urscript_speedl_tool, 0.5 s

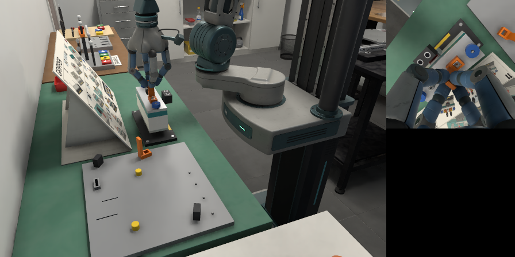R -128 341 820, -2 100 1, -94 -2 -34, 12, tips 0 -15 157, 10 0 156, 0 16 157, -11 0 157. Base. Camera 1359, 0 53 85, 100 1 0

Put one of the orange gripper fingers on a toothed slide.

speedl(in_tool([0.001, 0.001, -0.002, 0.00, 0.00, 0.00]), a=5)
rq_move(228)
set_thumb([0.000, -0.035, 0.014])
set_index([0.049, -0.002, 0.029])
set_middle([0.002, 0.053, 0.029])
set_ring([-0.051, -0.002, 0.029])
set_base([0.000, 0.000, 0.000])
